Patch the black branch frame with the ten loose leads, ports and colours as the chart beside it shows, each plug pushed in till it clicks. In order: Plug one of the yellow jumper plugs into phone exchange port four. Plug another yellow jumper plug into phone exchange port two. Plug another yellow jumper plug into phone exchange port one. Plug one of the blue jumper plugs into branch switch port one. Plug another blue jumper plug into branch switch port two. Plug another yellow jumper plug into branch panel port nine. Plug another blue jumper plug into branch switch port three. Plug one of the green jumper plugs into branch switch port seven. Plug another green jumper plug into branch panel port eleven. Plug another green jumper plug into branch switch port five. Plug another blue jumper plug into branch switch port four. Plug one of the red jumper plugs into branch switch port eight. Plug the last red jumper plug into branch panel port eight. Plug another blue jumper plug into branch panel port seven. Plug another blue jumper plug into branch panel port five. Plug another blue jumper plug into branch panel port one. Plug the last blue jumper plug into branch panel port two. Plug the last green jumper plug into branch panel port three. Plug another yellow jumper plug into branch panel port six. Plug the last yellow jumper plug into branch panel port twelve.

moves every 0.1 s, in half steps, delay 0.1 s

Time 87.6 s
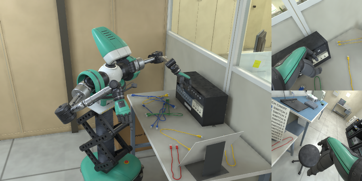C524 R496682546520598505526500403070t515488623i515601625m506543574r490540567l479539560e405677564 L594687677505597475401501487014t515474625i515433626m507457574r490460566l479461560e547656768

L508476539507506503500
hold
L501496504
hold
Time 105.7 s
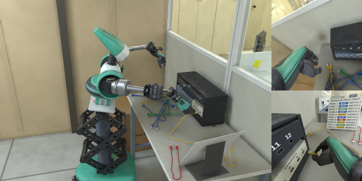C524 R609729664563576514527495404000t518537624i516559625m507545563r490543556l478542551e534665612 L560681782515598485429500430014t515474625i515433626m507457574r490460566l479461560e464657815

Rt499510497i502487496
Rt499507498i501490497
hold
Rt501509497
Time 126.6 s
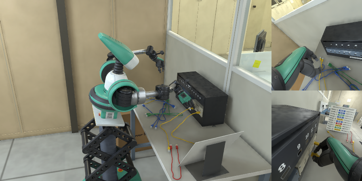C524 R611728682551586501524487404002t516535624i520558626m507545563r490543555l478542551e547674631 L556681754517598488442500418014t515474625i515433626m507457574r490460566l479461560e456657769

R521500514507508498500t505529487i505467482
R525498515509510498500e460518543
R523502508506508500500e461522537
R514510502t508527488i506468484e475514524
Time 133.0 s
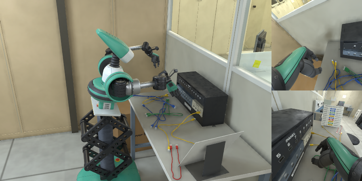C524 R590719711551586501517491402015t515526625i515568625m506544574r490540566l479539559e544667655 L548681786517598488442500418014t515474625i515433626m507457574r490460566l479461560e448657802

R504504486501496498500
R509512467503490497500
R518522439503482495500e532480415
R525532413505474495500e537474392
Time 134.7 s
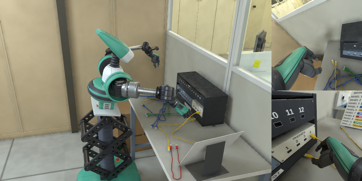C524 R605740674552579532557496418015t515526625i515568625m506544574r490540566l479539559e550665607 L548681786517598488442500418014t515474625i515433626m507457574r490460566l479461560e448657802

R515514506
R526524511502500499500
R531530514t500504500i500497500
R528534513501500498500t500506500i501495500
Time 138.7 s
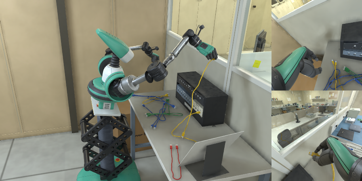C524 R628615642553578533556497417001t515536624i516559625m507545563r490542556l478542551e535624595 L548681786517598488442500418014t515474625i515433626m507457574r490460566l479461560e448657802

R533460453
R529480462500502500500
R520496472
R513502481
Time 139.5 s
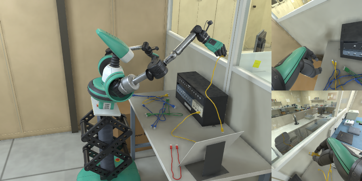C524 R636609630554578532555496416001t515536624i516559625m507545563r490542556l478542551e535622600 L548681786517598488442500418014t515474625i515433626m507457574r490460566l479461560e448657802

hold
hold
hold
hold
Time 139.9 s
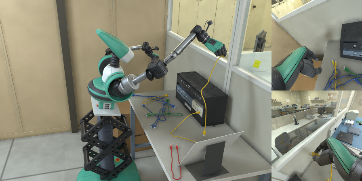C524 R636609630555578532555496416001t515536624i516559625m507545563r490542556l478542551e535622600 L548681786517598488442500418014t515474625i515433626m507457574r490460566l479461560e448657802

hold
hold
hold
hold
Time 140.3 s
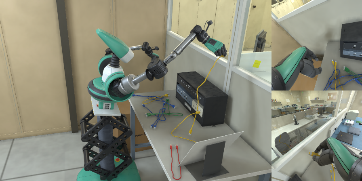C524 R636609630555578532555496416001t515536624i516559625m507545563r490542556l478542551e535622600 L548681786517598488442500418014t515474625i515433626m507457574r490460566l479461560e448657802

hold
hold
hold
hold
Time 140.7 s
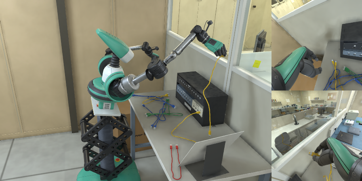C524 R636609630555578532555496416001t515536624i516559625m507545563r490542556l478542551e535622600 L548681786517598488442500418014t515474625i515433626m507457574r490460566l479461560e448657802

hold
hold
hold
hold
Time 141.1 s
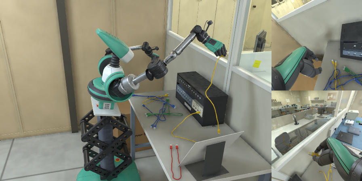C524 R636609630555578532555496416001t515536624i516559625m507545563r490542556l478542551e535622600 L548681786517598488442500418014t515474625i515433626m507457574r490460566l479461560e448657802

hold
hold
hold
hold
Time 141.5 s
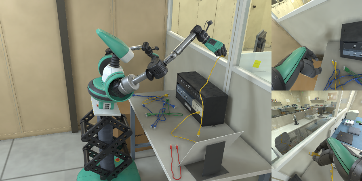C524 R636609630555578532555496416001t515536624i516559625m507545563r490542556l478542551e535622600 L548681786517598488442500418014t515474625i515433626m507457574r490460566l479461560e448657802

hold
hold
R490506506
R480514513499504502500
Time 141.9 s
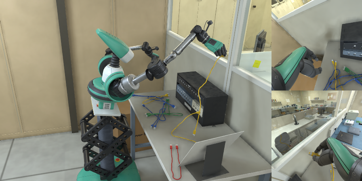C524 R636609630555578532555496416001t515536624i516559625m507545563r490542556l478542551e535622600 L548681786517598488442500418014t515474625i515433626m507457574r490460566l479461560e448657802

R462532517499506502500
R447550519500508500500
R433568520500508500500
R424578522499510502500
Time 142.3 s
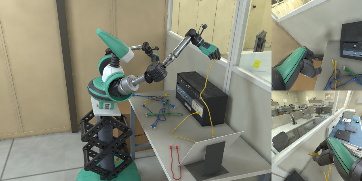C524 R627617634556577529551495414001t515536624i516559625m507545563r490542556l478542551e534624593 L548681786517598488442500418014t515474625i515433626m507457574r490460566l479461560e448657802

R424586523499510502500t504523491r500501500e484522452
R425592526499510502500
R427598524501508502500
R430604523501508504500
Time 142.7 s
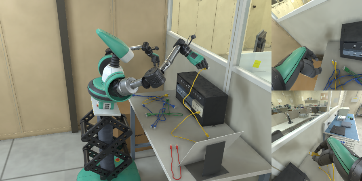C524 R612634639559577524544495410001t516536624i516559625m507545563r490543556l478542551e531629583 L548681786517598488442500418014t515474625i515433626m507457574r490460566l479461560e448657802

R432604522501508504500
R434604522499510502500
R434606522499510502500e507520496
R438606525499508502500e509508506
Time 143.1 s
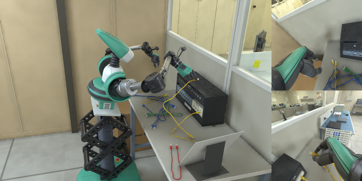C524 R598656643560577521538495408001t516536624i516559625m507545563r490543556l478542551e531635578 L548681786517598488442500418014t515474625i515433626m507457574r490460566l479461560e448657802

R450604532499508502500e510484523
R464600542499508502500e523478547
R483598556499510502500e541490566
R499598566499508502500e552508584
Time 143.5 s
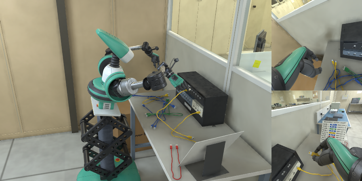C524 R589677650561577517533495406001t516536624i516559625m507545563r490543556l478542551e534634583 L548681786517598488442500418014t515474625i515433626m507457574r490460566l479461560e448657802

R512596573499508502500e554520593
R517594577501508502500e550530602
R519594577501508502500
R520592575500508500500
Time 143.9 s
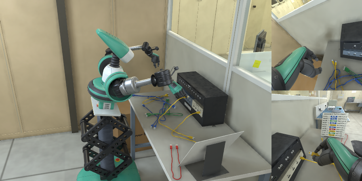C524 R592698666561578513526495404001t516536624i516559625m507545563r490543556l478542551e545637602 L548681786517598488442500418014t515474625i515433626m507457574r490460566l479461560e448657802

R522586566500506500500
R527582555500504500500
R535574538501504498500
R539566525
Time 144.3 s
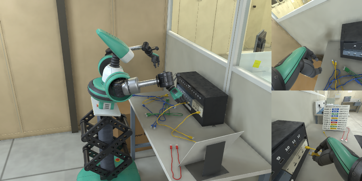C524 R597716679562578510522495402001t516536624i516559625m507545563r490543556l478542551e550648621 L548681786517598488442500418014t515474625i515433626m507457574r490460566l479461560e448657802

R538554512502502501500
R536544505
R527530501500502500500
R516518502
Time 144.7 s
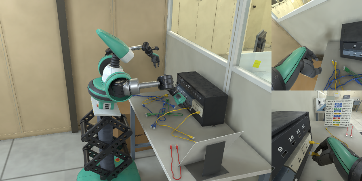C524 R604727681562578509519496402001t516536624i516559625m507545563r490543556l478542551e551656629 L548681786517598488442500418014t515474625i515433626m507457574r490460566l479461560e448657802

R508508502
hold
R501498498
hold
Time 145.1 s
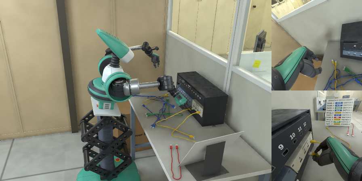C524 R606729682562578508519495402001t516536624i516559625m507545563r490543556l478542551e551658630 L548681786517598488442500418014t515474625i515433626m507457574r490460566l479461560e448657802

hold
hold
hold
hold
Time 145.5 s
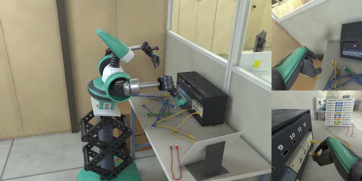C524 R606729682562578508519495402001t516536624i516559625m507545563r490543556l478542551e551658630 L548681786517598488442500418014t515474625i515433626m507457574r490460566l479461560e448657802

R508498502501498502500
R516498502501496504500
R518498503
R514498504
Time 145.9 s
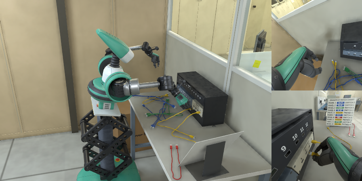C524 R608729682560579510521496402001t516536624i516559625m507545563r490543556l478542551e551658630 L548681786517598488442500418014t515474625i515433626m507457574r490460566l479461560e448657802

R511500505
R510500503
R508500502
R508498502
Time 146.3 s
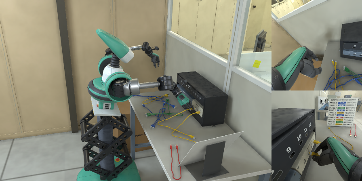C524 R610729683560579510521496402001t516536624i516559625m507545563r490543556l478542551e551658631 L548681786517598488442500418014t515474625i515433626m507457574r490460566l479461560e448657802

R508498502
R510498503
R508500502
hold
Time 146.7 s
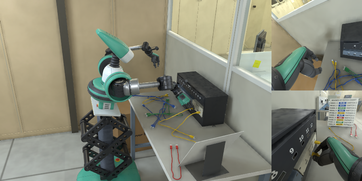C524 R611728683560579510521496402001t515536624i516559625m507545563r490543556l478542551e551658631 L548681786517598488442500418014t515474625i515433626m507457574r490460566l479461560e448657802

hold
R506502502
R512502503504504499500t504529487i506471486
R517502506508508500500t504530486i506470485
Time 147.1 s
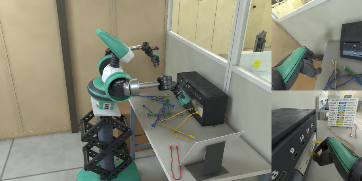C524 R612728683560579510521496402001t515536624i516559625m507545563r490543556l478542551e551659632 L548681786517598488442500418014t515474625i515433626m507457574r490460566l479461560e448657802

R520502509508510500500
R524502510508508500500
R526502511508508500500
R528504511506508502500t509528487
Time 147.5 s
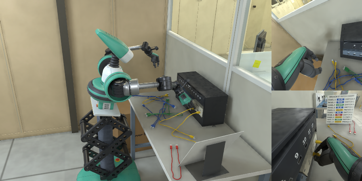C524 R614728684560579510513503401000t511538623i516560625m507545563r490543556l478542551e551661634 L547681786517598488442500418014t515474625i515433626m507457574r490460566l479461560e448657802

R524504510504506501500t507528487
R522504510504502499500
hold
R519506507
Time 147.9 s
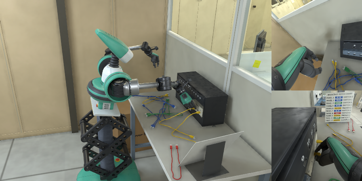C524 R615728685560579509510505401000t507541622i515562626m507545563r490543556l478542551e551661636 L547681786517598488442500418014t515474625i515433626m507457574r490460566l479461560e448657802

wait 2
R509506504t506513496i503482494
R499506502t500499500i500499500
R499506502i500501500
Rt500498500i500501500
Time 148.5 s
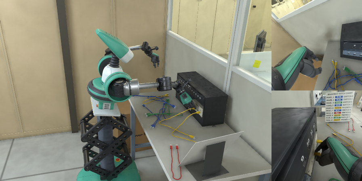C524 R615728685560579510510505401000t507540622i515563626m507545563r490543556l478542551e551661635 L547681786517598488442500418014t515474625i515433626m507457574r490460566l479461560e448657802

R500504500500500500500t500498500i500501499
Rt500497500i500501499
Rt500496500i500502499
R500498500t500497500i500502500
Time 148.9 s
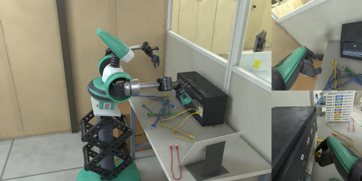C524 R615729685560579510510505401003t507538622i515566626m507545563r490543556l478542551e551661635 L548681786517598488442500418014t515474625i515433626m507457574r490460566l479461560e448657802

Rm500500501 L501502498
R496492499t504496501i500499500m500499505r500498504l500499501 L502512492499494498500
R488484497t506495502i500498500m500500506r500499504l501498505 L506528485497488495500
R479472493500498500500t506495502i500497500r500498507l500498504 L511554472496476491500
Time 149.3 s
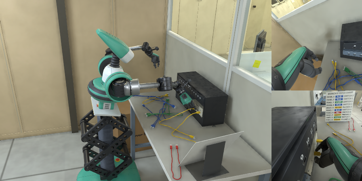C524 R615729685560579510510505401007t508534622i515568626m507544565r490542557l478542551e551661635 L548682786518598488443500418014t515474625i515433626m507457574r490460566l479461560e448657802

R472460482499494502500t504497502m499501504l501499506 L516576461495466486500
R468448463498486508500m499500502r500499505 L521598450496456482500
R466440441497478512500t501497501i500502500m500500502r500500502l501499504 L523610444495450480500
R468436417494466515500t501497500m500500502r500500502l500500502 L520616445495446478500e594506487
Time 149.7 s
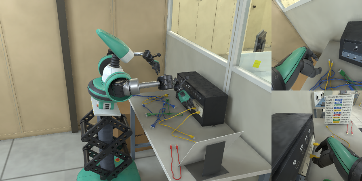C524 R610721682558580513515505401011t514529624i515565626m506545570r490540564l479539558e551654626 L552697779529595490463502407014t515474625i515433626m507457574r490460566l479461560e454658802

R471434397491456518500m500500502l500500501 L516612455498446477500
R472434387491452520500m500500502 L516602477500446475500
R470434385488450522500 L516594502502446478500
R472432387487448519500m500499501 L520580528503450480500
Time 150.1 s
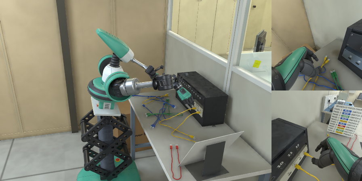C524 R603707662544587523542503409015t515526624i515567626m506544572r490540566l479539559e545643597 L556720770545589503501503400014t515474625i515433626m507457574r490460566l479461560e473661799

R472432387485448519500m500499501 L522570541505458483500
R471434389483448516500 L525556540503470488500
R473436392482450514500m500500501 L523544531502482492500
R476442403482454512500 L516530519501492496500
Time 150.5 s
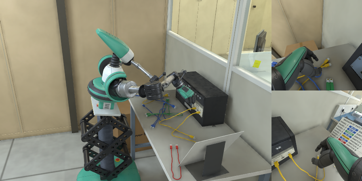C524 R597694639523594526572502431014t515526624i515567626m506544574r490540566l479539559e526645568 L561735778552583520531504405014t515474625i515433626m507457574r490460566l479461560e484669794

R481450416483460508500 L510520509
R485464438488470507500
R490476460491482504500 L502502501
R496488482495492503500
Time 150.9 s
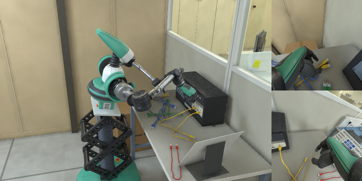C524 R592683621511597521588500453014t515526624i515568626m506544574r490540566l479539559e511654557 L564740780553582523534504406014t515474625i515433626m507457574r490460566l479461560e486671793

hold
hold
R500500500
L500502500i500499500
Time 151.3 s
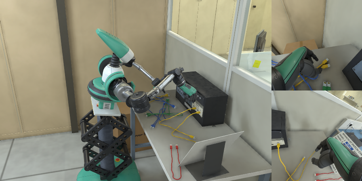C524 R591682619509598519590500457014t515526624i515568626m506544574r490540566l479539559e510655556 L564740780553582522534504406014t515474625i515433626m507457574r490460566l479461560e486671793

L499510496501500498500
L496520491501502496500
L495530488502504494500e505508497
L497538487502506494500e508512494
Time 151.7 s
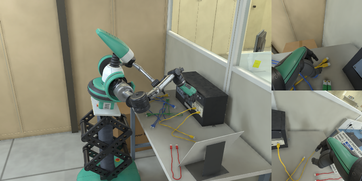C524 R591682618509598519590500457014t515526624i515568626m506544574r490540566l479539559e510655556 L564742779554581522533504406015t515474625i515432626m507457574r490460566l479461560e487672792

L502538492e510514492
L504532499
L506526502501500498500
L504518501
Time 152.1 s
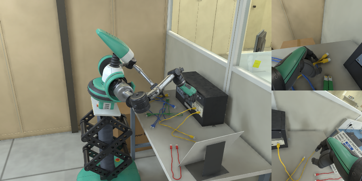C524 R591682618509598519590500456014t515526624i515568626m506544574r490540566l479539559e510655556 L564750778557579522531504405015t515474625i515432626m507457574r490460566l479461560e489674791

hold
hold
L502502501i499500500
hold
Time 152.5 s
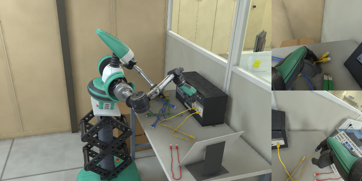C524 R591682618509598519590500457014t515526624i515568626m506544574r490540566l479539559e510655556 L565751778557579522531504405014t515474625i516433626m507457574r490460566l479461560e489675790

hold
L500502500i499499500
L500504500
L500506500
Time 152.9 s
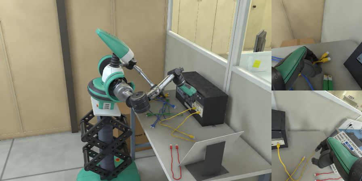C524 R591682618509598519590500457014t515526624i515568626m506544574r490540566l479539559e510655556 L565751778557579522531504405014t515474625i515433625m507457574r490460566l479461560e489675790

L500508500i500499500
Lt500501500
L500500500
hold
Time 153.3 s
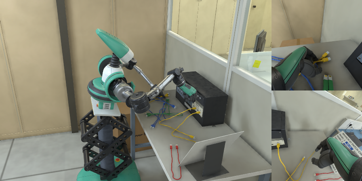C524 R591682618509598519590500457014t515526624i515568626m506544574r490540566l479539559e510655556 L565752778558579522531504405014t516473624i515432625m507457574r490460566l479461560e489676790

hold
hold
L500500500
hold
hold
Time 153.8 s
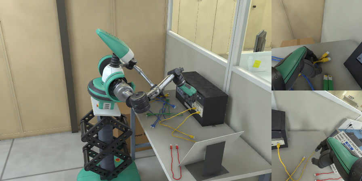C524 R591682618509598519590500457014t515526624i515568626m506544574r490540566l479539559e510655556 L565751778557579522531504405015t515474625i515432625m507457574r490460566l479461560e489676790

L499502502i499499501
L502502499
L504502491
L506502485
L507502481
